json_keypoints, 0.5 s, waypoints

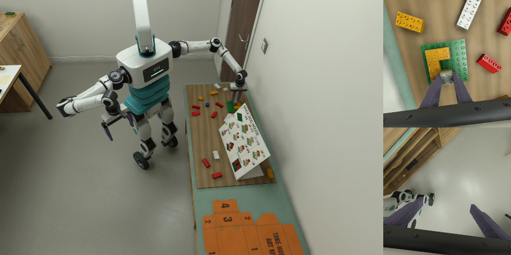R 302 -403 332, 0 0 -100, 0 -100 0, 128. L 457 525 54, 0 0 -100, -67 -74 0, 30. Base. Camera 1095 -690 1336, -42 46 -78, 71 70 3
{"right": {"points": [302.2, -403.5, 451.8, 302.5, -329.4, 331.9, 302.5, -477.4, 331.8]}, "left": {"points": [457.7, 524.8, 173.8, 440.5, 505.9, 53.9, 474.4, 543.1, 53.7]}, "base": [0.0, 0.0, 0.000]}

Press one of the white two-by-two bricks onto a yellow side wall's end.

{"right": {"points": [303.7, -402.4, 452.5, 303.7, -328.4, 332.5, 303.8, -476.4, 332.5]}, "left": {"points": [457.6, 524.8, 172.8, 436.1, 501.1, 52.9, 478.8, 547.9, 52.7]}, "base": [0.2, 0.0, 0.000]}
